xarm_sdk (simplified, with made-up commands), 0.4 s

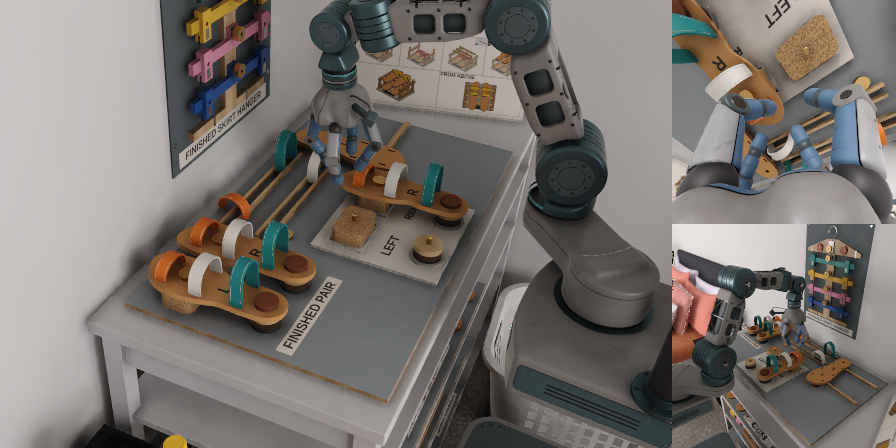R 558 -45 117, -9 -8 -99, 97 22 -11, 34, tips 0 -26 158, 47 0 158, 0 27 158, -47 0 157. Base. Camera 37 1078 876, 34 -73 -59, -88 -47 6
arm.set_servo_cartesian([558.1, -44.7, 117.3, -173.9, 3.6, 103.0])
arm.set_gripper_position(180)
arm.move_thumb(0.0, -26.4, 157.6)
arm.move_index(47.2, 0.0, 157.9)
arm.move_middle(0.0, 26.5, 157.6)
arm.move_ring(-47.3, 0.0, 157.3)
base.move(0.0, 0.0, 0.0)

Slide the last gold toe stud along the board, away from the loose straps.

arm.set_servo_cartesian([580.0, 19.5, 97.6, -177.1, 1.2, 118.7])
arm.set_gripper_position(178)
arm.move_thumb(0.0, -26.7, 157.5)
arm.move_index(47.3, 0.0, 157.8)
arm.move_middle(0.0, 26.4, 157.7)
arm.move_ring(-46.7, 0.0, 157.4)
